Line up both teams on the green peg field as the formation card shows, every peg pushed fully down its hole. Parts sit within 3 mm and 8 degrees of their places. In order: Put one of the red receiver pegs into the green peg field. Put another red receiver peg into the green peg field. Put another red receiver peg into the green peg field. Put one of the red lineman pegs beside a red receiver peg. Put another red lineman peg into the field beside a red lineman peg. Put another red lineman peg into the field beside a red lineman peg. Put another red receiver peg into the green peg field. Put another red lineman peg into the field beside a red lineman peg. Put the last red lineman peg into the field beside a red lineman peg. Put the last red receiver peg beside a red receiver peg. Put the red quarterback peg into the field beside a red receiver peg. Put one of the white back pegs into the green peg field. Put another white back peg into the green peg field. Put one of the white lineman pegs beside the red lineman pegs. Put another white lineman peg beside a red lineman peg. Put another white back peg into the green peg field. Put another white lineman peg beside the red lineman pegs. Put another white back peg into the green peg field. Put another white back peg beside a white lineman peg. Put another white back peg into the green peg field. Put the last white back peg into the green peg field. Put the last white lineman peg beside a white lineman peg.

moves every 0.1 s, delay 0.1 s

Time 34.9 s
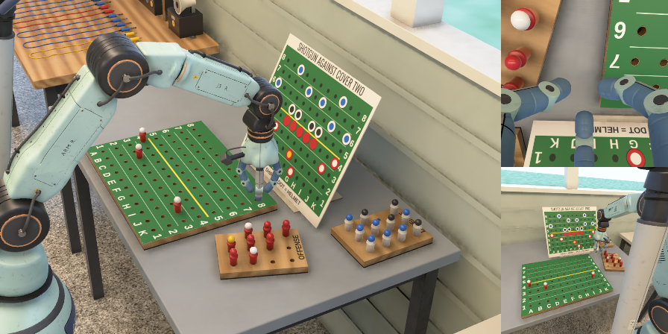C533 R509746596500600501502499600029t500477647i519511647m480511646e436649564

R530507467
R524506474499502500500
R513503486
R504501495
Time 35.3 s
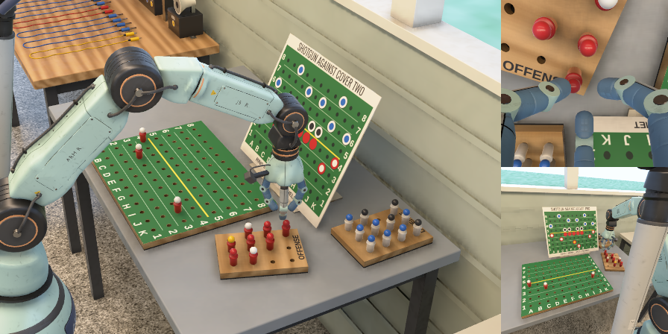C533 R519748584499600500504500600029t500477647i519511647m480511646e442654561

R499500500500500499500
hold
hold
R501509501
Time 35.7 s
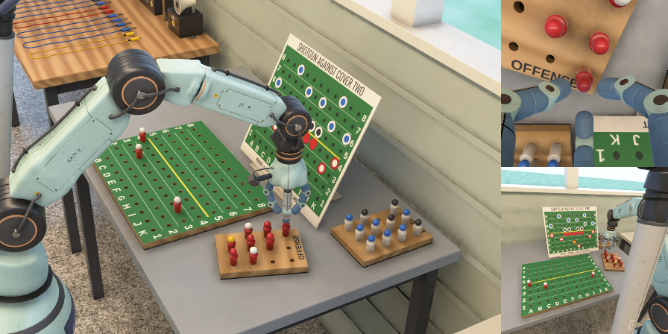C533 R519748584500600500504500600029t500477647i519511647m480511646e442654561

R501518501t500506500i494497500m505498500
R501519501t500512500i490495500m510494500
R500515500t500511500i495497500
Rt500505500i495497500m504497500
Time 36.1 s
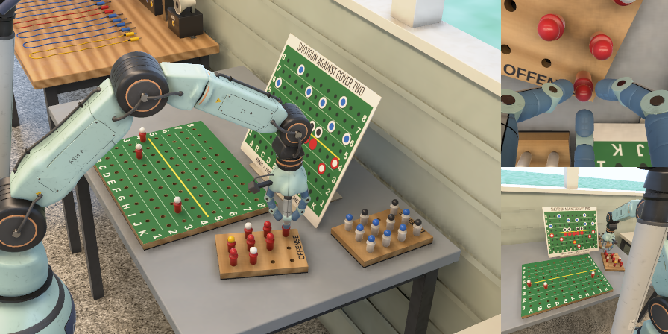C533 R520755585500600500504500600016t500485647i514508647m485509647e444656562

R500502500t500503498i494496497m504498498
Rt500510494i484491490m513493492
R500500500t500516490i477487484m521489486
R500497500t500515492i479488486m520490487
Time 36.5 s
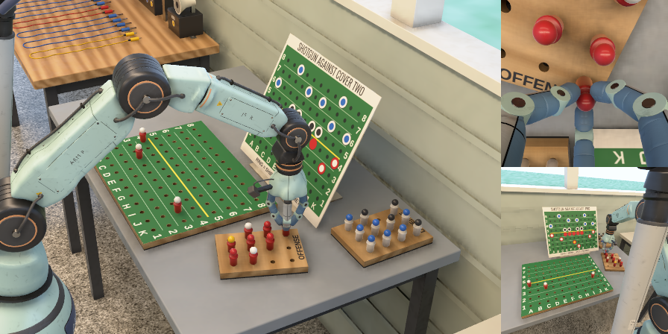C533 R520756585500600500504500600010t500488646i511507646m488506646e445656562

R500484500t500517491i477487484m522489485
R499470501t500518490i475485482m524488483
R491462508t500518489i474485481m525487482
R482463518m524487483
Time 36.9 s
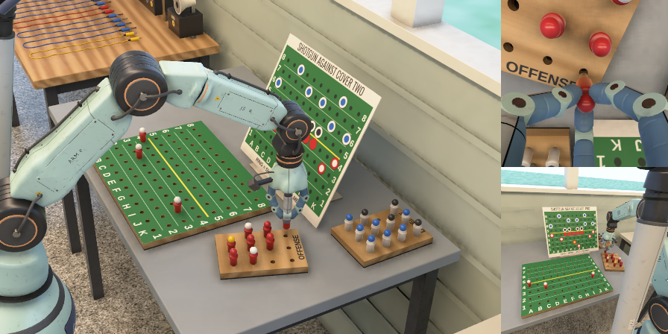C533 R519747585500600500505500600009t500489645i511507646m488506646e440652562

R472474527i475485481m524488483
R465487534501500501500
R462495537
R462499537
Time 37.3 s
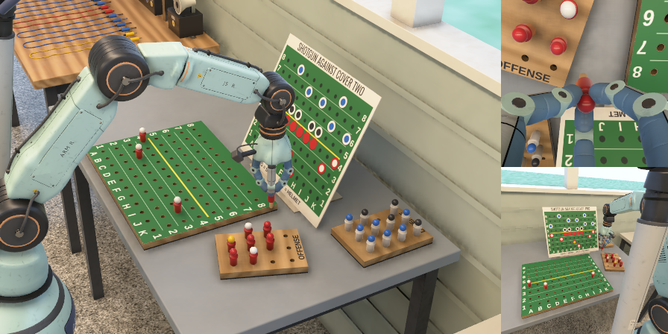C533 R504738600500600501504499600009t500489645i511507646m488506646e431645564

R463500536
R462500537i474485480m525488482
R462500537
R462500536501500501500
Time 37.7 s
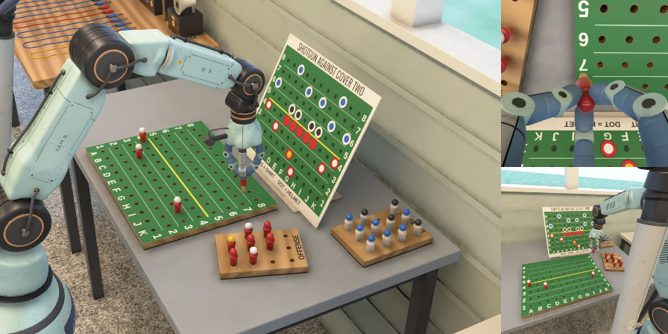C533 R488738616500600501505499600009t500489645i511507646m488506645e423642568

R463500536
R462500537
R462500537
R462500536501500500500
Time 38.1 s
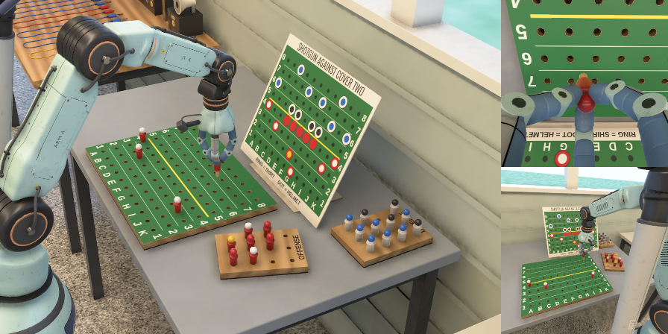C533 R473738630500600501505499600009t500489645i511507646m488506645e418640572

R462500536
R463500536501500501500
R462500537
R462501537501500501500
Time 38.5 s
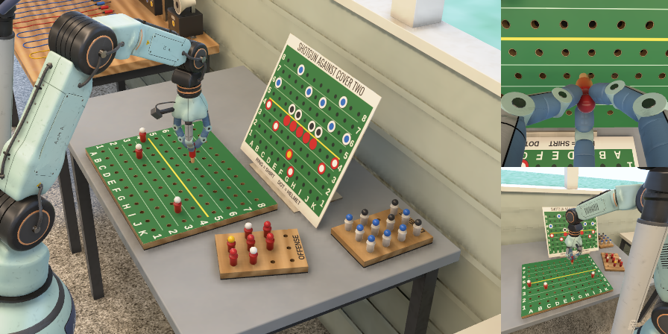C533 R455738647500600502505498600009t500489645i511507646m488506645e414641578

R462502537
R463502536
R468502531m526489482
R475503524502500501500
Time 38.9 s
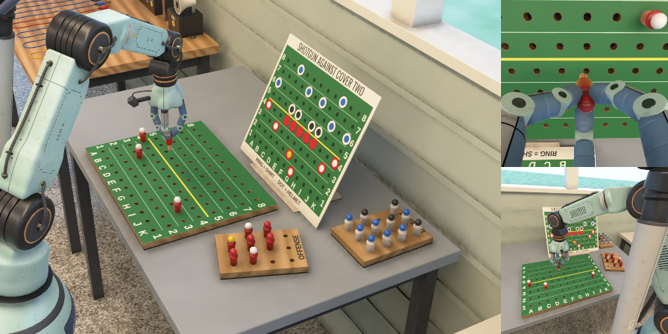C533 R440739662500600502505498600009t500489645i511507646m488506645e411643586

R486502514
hold
hold
hold
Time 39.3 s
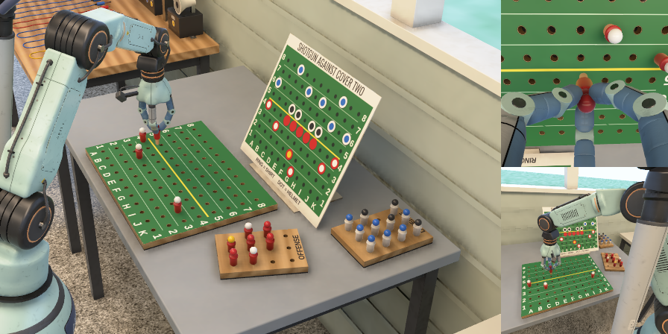C533 R436739666499600504505496600009t500489645i511507646m489507645e410644588

hold
R500502498
R499507497501500500500
R499516497
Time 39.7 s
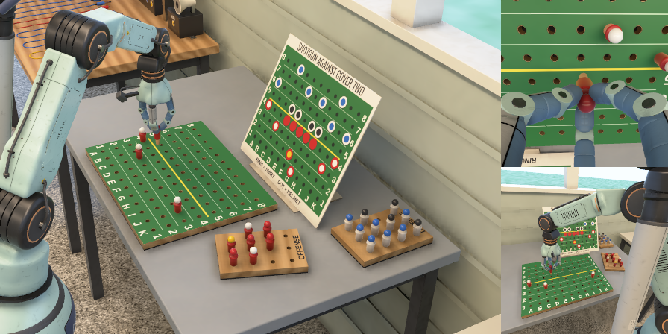C533 R436740666499600504505496600009t500489645i511507646m489507645e410644588

R500525499
R500528500
R500527500
R500528499
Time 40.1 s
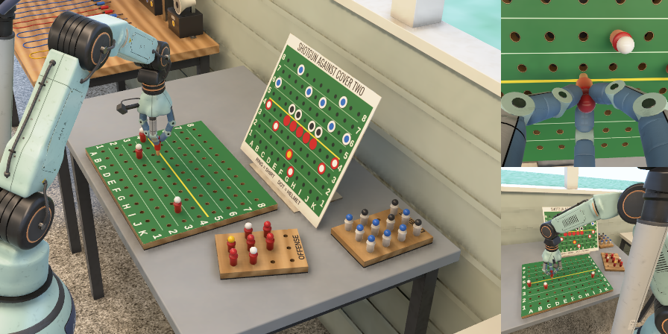C533 R436750665499600505505495600009t500489645i511507646m489507645e412646591

R500529500
R500519500
Rt500518489i473485479m527489481
Rt500521487i471483478m527484479
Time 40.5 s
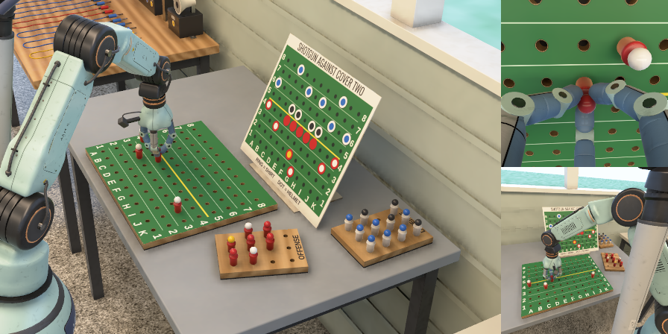C533 R436757665499600506505494600008t500490645i511507645m489507645e413648593

Rt500522486i470482476m528483478
Rt500517490i476486483m522487484
R500505499t500506497i491495496m508495496
R500501499t500499500i501501500m499501500
R500500500t500497500i503501500m498502500
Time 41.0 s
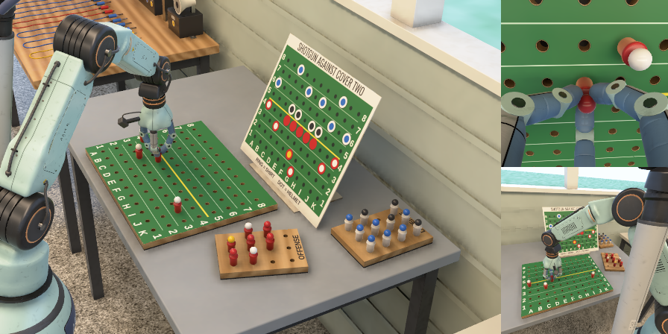C533 R436757665499600505505495600012t500488645i513508646m487508646e413648593

R500500500t500495500i504502500m496502500
Rt500490500i506503500m493504500
Rt500490501i507504500m493504501
Rt500493501i504502500m496502501
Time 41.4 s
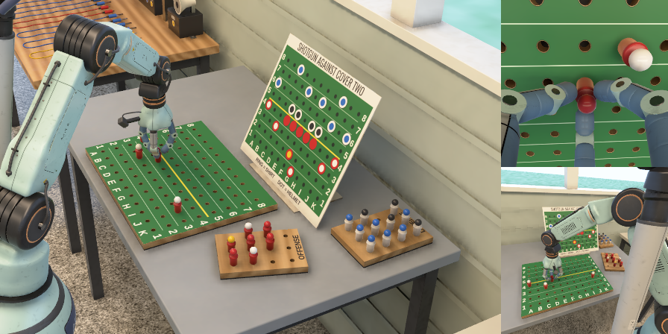C533 R436757665499600505505495600028t500478645i519511646m481511646e413648593

R500497500t500498501i502501501
R501484499
R504472496
R514472483
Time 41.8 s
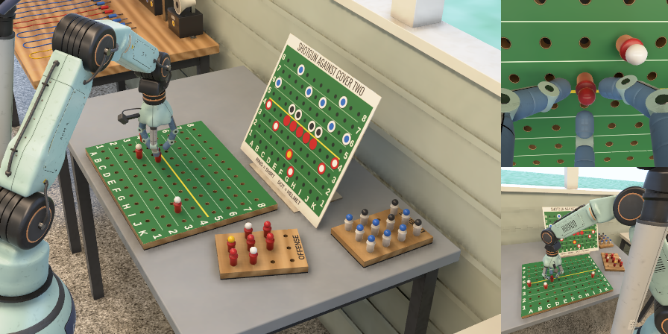C533 R436751664499600505505495600029t500478646i520512647m481511646e412646590

R524481469
R530490462
R532496460499500500500
R532499460
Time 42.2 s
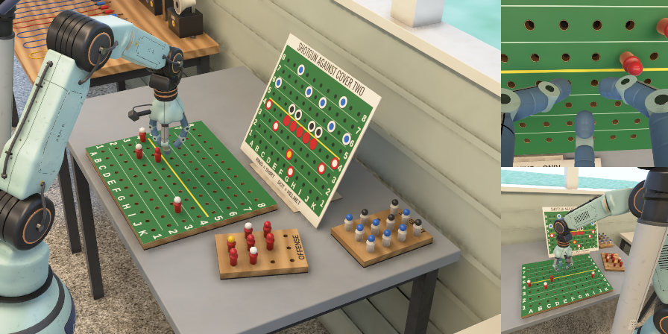C533 R448745649499600505505495600029t500478646i520511647m481511646e414641579

R532500460
R532500460499500499500
R532500460498500499500
R532500459
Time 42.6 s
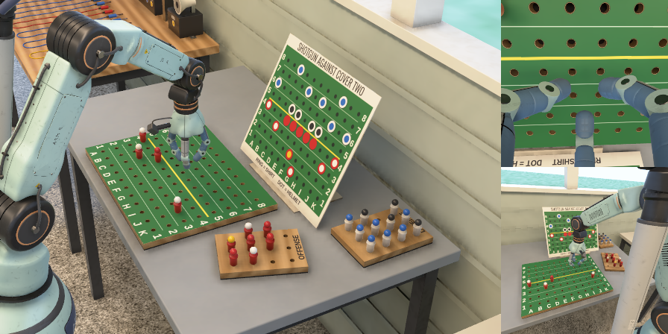C533 R464745630499600504505496600029t500478646i520511647m481511646e416639571

R532500459
R532500460
R532500460
R533500460498500499500
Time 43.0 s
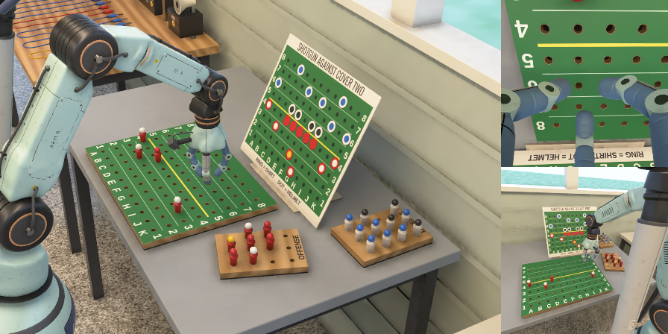C533 R478745612499600503505497600029t500478646i520511647m481511646e419638565

R533500460
R532501460
R532501460
R532501459
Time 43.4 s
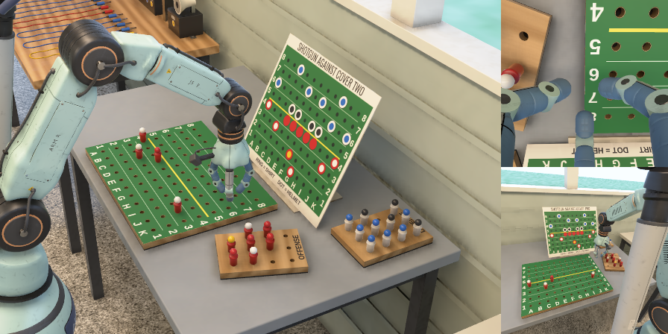C533 R492745594499600502505498600029t500478646i520511647m481511646e423640561

R532501459498500500500
R532503460
R531506461499500499500
R527507466499500499500
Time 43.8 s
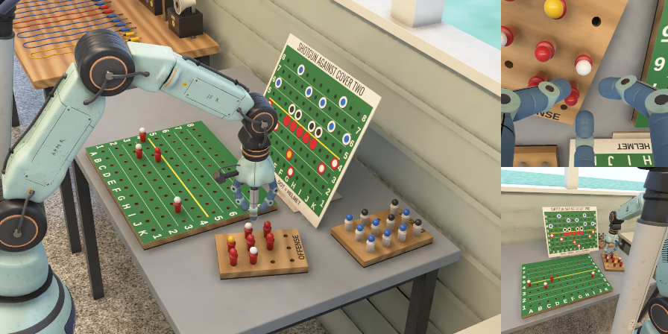C533 R504747579499600501505499600029t500478646i520511647m481511646e431643557

R521505474
R512503486
R504502495
R500500500
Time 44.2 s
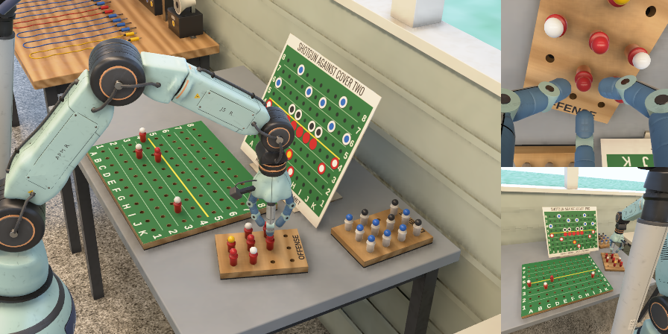C533 R510748572500600500504500600029t500478646i520511647m481511646e435646555

hold
hold
hold
R500510501
R501520501t500505501i494497500m504497501
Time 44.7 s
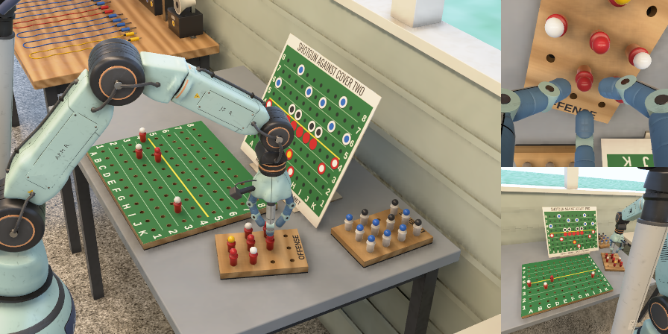C533 R510748572500600500505500600029t500478646i520511647m481511646e435646556

R501520501t500511501i490494500m510494501
R500514500t500504500i496498499m503498499
R499507500t500512494i484491491m516491491
Rt500505498i495497498m506497497
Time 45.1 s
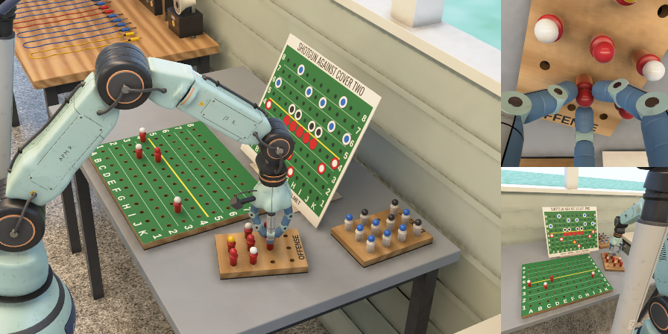C533 R510756572500600500504500600015t500485647i514508647m486508647e437648556

Rt500513495i486492493m515491493
Rt500521489i477486485m524485485
R500497500t500528482i469481473m532481473
R500483500t500526484i471482476m529482476
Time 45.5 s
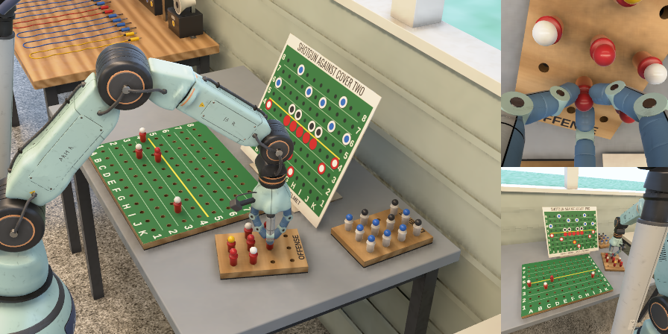C533 R510756572500600500505500600009t500487646i510507646m490507646e437648556

R499468502t500524485i473483478m527483478
R491461510t500523486i475484480m524483481
R482463521500499500500i476483482m523483482
R474475532t500522487i477484482m523484482
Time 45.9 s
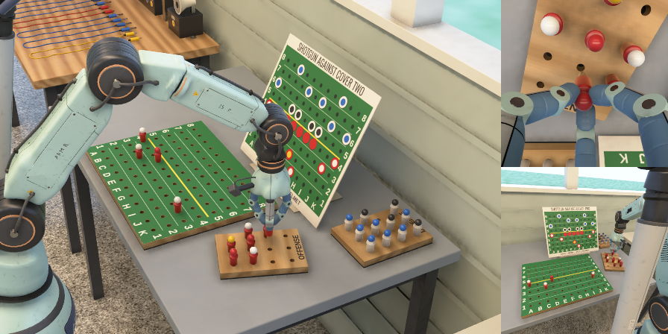C533 R507743575500600500504500600009t500487646i510507645m490507645e430642556

R468488539501499501500i478484483m522484483
R466496542501498501500t500521487
R466499542t500521488
R465500542501499501500
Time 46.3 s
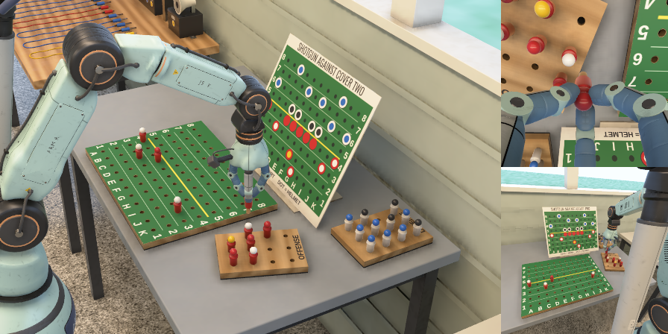C533 R492738594500600501502499600009t500487646i510507645m490506645e421638559

R465500542501499501500i479484484m521485484
R465500542
R466501542501499501500
R465500543501498501500
